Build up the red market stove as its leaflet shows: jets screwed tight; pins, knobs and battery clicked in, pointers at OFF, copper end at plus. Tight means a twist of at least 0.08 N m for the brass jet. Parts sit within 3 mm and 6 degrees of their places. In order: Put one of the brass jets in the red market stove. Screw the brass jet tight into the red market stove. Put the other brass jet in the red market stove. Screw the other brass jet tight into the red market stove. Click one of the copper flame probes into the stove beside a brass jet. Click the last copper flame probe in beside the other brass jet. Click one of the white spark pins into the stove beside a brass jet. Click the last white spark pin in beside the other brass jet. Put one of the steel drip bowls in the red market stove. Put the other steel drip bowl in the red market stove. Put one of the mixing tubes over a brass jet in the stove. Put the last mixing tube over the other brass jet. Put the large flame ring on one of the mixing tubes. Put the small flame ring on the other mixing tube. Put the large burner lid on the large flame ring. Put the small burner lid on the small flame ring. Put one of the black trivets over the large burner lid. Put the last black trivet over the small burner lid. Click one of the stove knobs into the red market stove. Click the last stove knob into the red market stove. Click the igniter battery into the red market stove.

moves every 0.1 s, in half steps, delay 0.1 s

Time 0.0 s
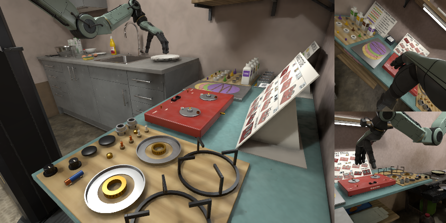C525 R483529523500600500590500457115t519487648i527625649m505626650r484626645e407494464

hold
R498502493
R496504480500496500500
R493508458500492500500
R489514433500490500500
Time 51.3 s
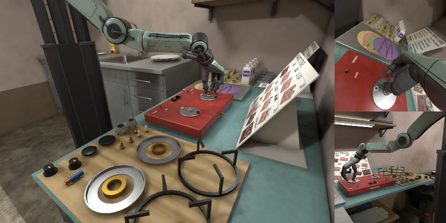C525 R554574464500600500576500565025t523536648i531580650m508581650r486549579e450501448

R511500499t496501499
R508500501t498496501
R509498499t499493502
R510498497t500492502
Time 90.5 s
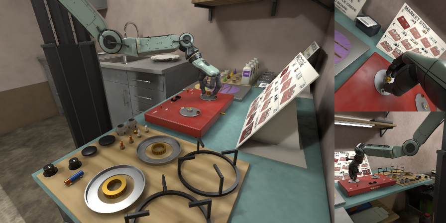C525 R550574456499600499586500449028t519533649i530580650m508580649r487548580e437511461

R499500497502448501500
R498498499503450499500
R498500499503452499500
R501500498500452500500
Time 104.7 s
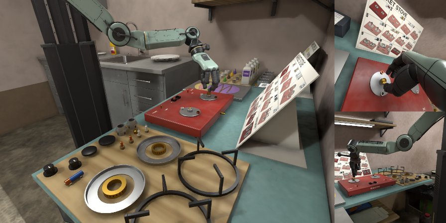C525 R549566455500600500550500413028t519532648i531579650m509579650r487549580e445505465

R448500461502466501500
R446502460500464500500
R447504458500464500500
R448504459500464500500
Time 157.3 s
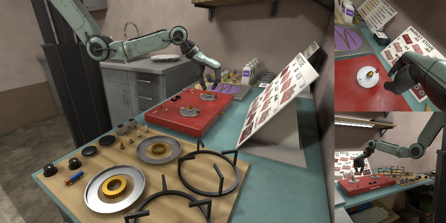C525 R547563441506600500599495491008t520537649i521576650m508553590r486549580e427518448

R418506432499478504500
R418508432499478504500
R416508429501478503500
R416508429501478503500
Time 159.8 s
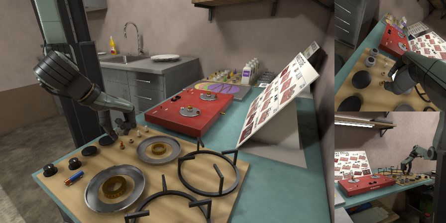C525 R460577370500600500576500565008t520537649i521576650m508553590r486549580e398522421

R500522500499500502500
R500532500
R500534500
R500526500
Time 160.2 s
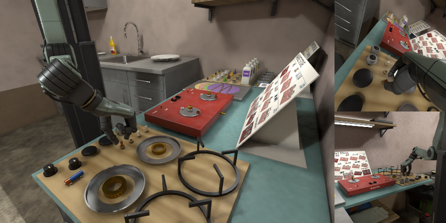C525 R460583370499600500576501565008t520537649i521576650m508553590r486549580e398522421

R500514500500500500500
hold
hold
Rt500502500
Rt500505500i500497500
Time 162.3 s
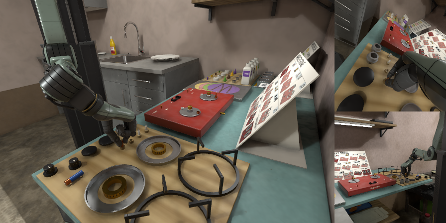C525 R460584370499600500576501565000t519547648i522568650m508553582r486549573e398522420

R499476502m500500496r500501497
R500482500
R500492500
Rm500501498r500501498
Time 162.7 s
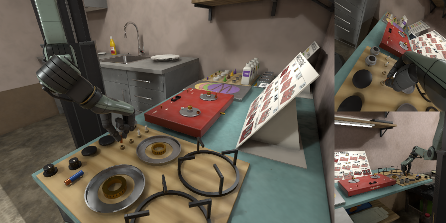C525 R460579370499600500576501565000t519547648i522568650m508553578r486550569e398522421

R500500500
hold
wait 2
R507498504
R520494511
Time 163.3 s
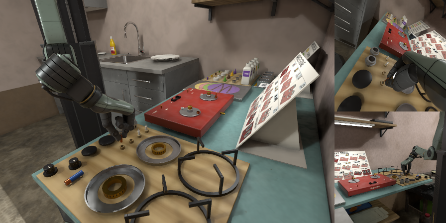C525 R460579370499600500576501565000t519547648i522568650m509554576r486551568e398522421

R537490521501500498500
R553486531501500496500
R571480541
R583476547501500496500
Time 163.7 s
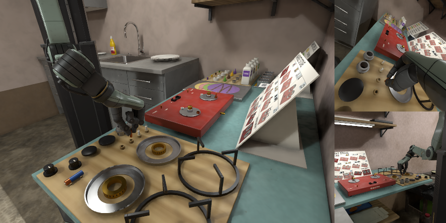C525 R470577375500600500576499565000t519547648i522568650m509554576r486551568e400522422

R589476549502500494500
R591476550
R588476551504500495500
R588476551
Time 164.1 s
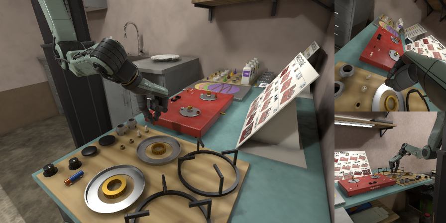C525 R489571386502600501576497565000t519547648i522568650m509554576r486551568e408521423

R590476552502500494500
R590476552502500494500
R588478551502500494500
R589480549502502494500
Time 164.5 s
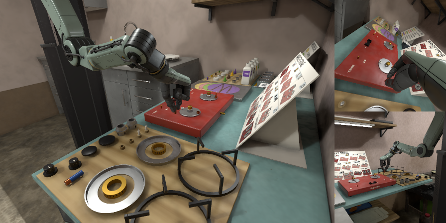C525 R509566398505600503576494565000t519547648i522568650m509554576r486551568e417517424

R583486547502502494500
R574494542502500494500
R555510531
R536524519501500496500
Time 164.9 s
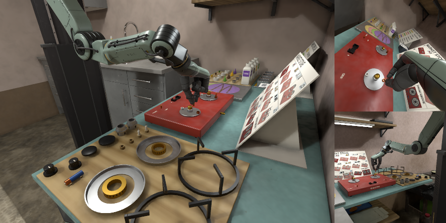C525 R527564407508600504576491565000t519547648i522568650m509554576r486551568e428513425

R516530508
R504524501
R498514499
R498504499
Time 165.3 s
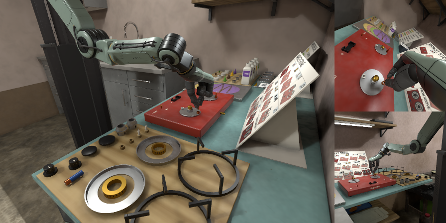C525 R530570409509600505576490565000t519547648i522568650m509554576r486551568e431511425

hold
Rt503513496
hold
hold
R501502498502500501500
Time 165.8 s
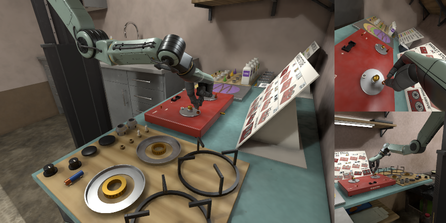C525 R530570409509599505576490565000t519547648i522568650m509554576r486551568e430511425

R501504498506500502500
R501504496508500503500
R499504496508500503500
hold
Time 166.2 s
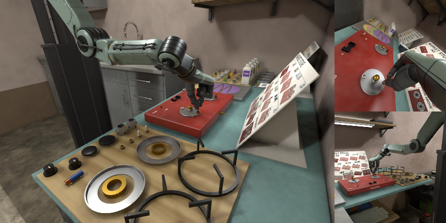C525 R530571409508599508576489564000t519547648i522568650m509554576r486551568e432509424

R501500498
hold
hold
hold
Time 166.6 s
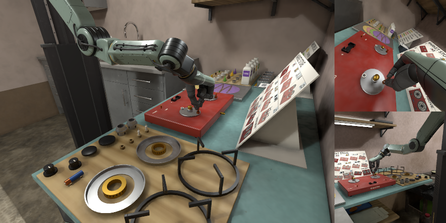C525 R530571409507599510576488564000t519547648i522568650m509554576r486551568e433509423

R500504500
R500506500
R500506500
R500506500
R500504500499500502500
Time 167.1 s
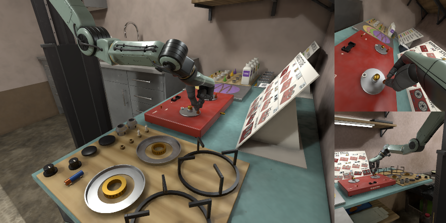C525 R530572409507599510576488564000t519547648i522568650m509554576r486551568e433508423

hold
hold
hold
hold
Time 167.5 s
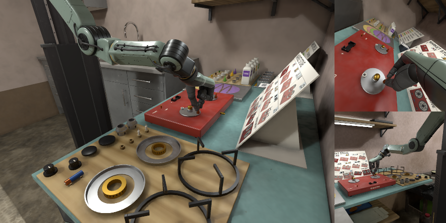C525 R530572409506599510576489564000t519547648i522568650m509554576r486551568e433508422

R498506499
R498512499
R500516500
R499518502
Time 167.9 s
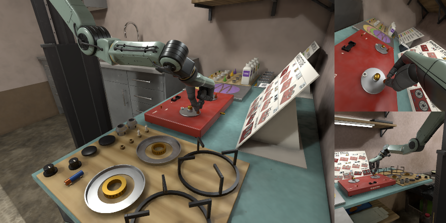C525 R530573408507599510576489564000t519547648i522568650m509554576r486551568e433508422

hold
hold
R498506499
R498502499
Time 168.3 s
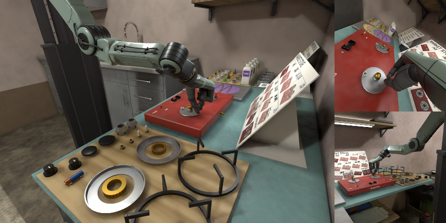C525 R530574409507599510576489564000t519547648i522568650m509554576r486551568e433508422

R500498500
R499496502
hold
R500496500
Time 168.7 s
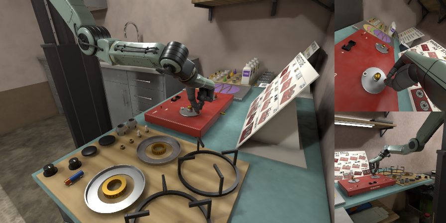C525 R530574409506599510576489564000t519547648i522568650m509554576r486551568e433508422

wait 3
Rt501506498i501493498
Rt499500500i500500501
Rt500499500i500501500
hold
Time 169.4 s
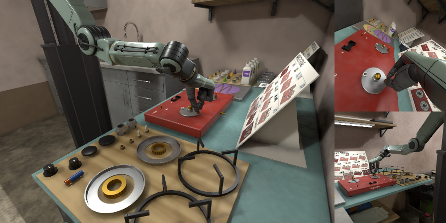C525 R530573409506599510576489564000t519546649i522569650m509554576r486551568e433508423

Rt500499500i500501499
hold
Rt500495500i499505500m500500501r500500501
Rt501492500i499507500m500500502r500498506
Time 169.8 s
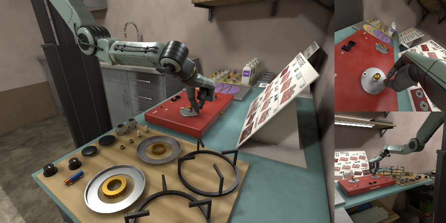C525 R530573409506599510576489564000t519544649i522570650m509554576r486551568e433508422

Ri499506500m500498508r500499506
Ri500502500m500499505r500499506
Rt500499500m499499509r500499506
Rr500499505
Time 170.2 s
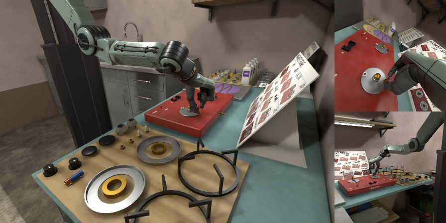C525 R530573409506599510576489564009t520537649i521576650m509552582r486550574e433508422

Rm499500506r500499504
hold
Rm500500502
Rr500500501
Rm500500501
R498494499
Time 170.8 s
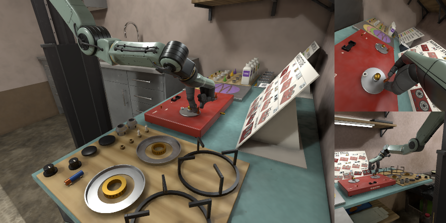C525 R530573409506599510576489564008t520537649i521576650m508552589r486549579e433508422

R498482499
R496468499
R490454499
R475458493500502500500
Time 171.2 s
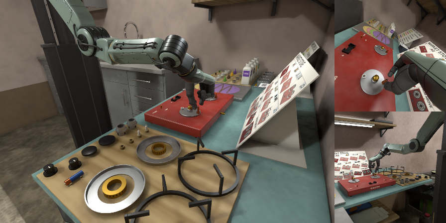C525 R530568408507599509576489564008t520537649i521576650m508552589r486549580e432509423

R453478488497504501500
R429502484497504503500
R410516480496504505500
R402526477496504505500
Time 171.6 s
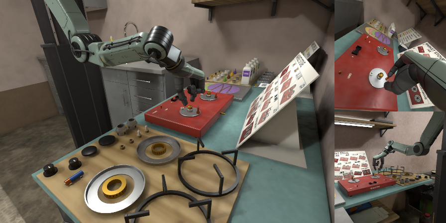C525 R518564405506600507578491562008t520537649i521576650m508552589r486549580e424515425

R400530476496504505500
R403534475496504507500
R403536475496506507500
R408534477494506504500
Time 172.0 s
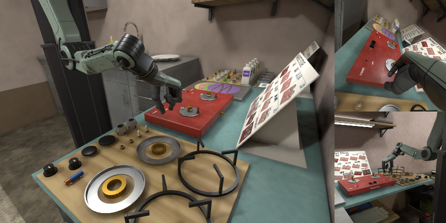C525 R496571400503600503580495560008t520537649i521576650m508552589r486549580e409522430

R417530482496504505500
R437524487496502505500
R459518490
R477510494
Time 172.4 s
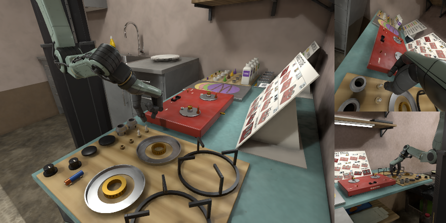C525 R480577396501600500582499557008t520537649i521576650m508552589r486549580e398526435

hold
R498502499499500502500
hold
hold
